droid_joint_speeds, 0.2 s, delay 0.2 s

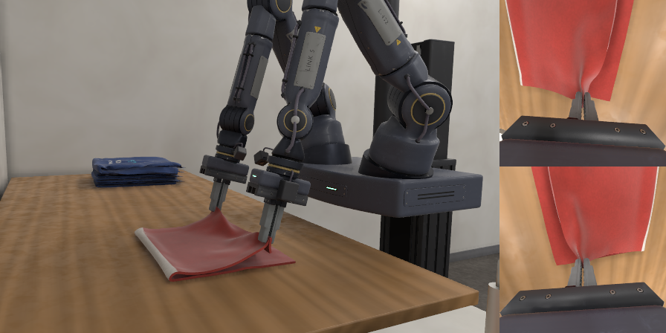R joints -41 53 -30 122 -12 3 -57, 415 -97 856, 26 0 -97, 97 -1 26, 4. L joints -25 46 -30 124 -28 0 -59, 418 185 856, 25 0 -97, -97 1 -25, 4. Torso joints 568. Base. Camera 795 895 1086, -43 -90 -12, -90 43 1

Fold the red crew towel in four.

[0.46, 0.01, 0.40, -0.44, 0.09, 0.87, -0.28, 1.00, 0.48, 0.05, 0.55, -0.46, 0.25, 0.97, -0.36, 1.00, 0.000, 0.000, 0.000, 0.00]
